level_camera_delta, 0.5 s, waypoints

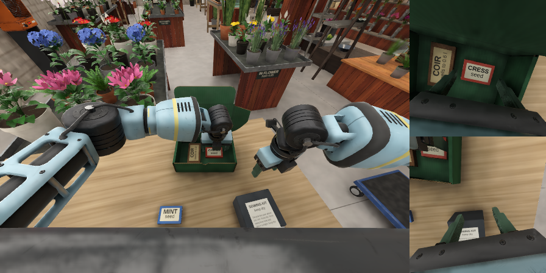R 197 413 205, -3 100 3, 94 2 34, 65. L 44 496 348, -1 98 17, 100 1 0, 89. Base. Head 0 50. Camera 549, 0 77 64, 100 0 0

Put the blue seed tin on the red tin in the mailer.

R371524459506443505505 L463418487501498500496 B500500500 E500499
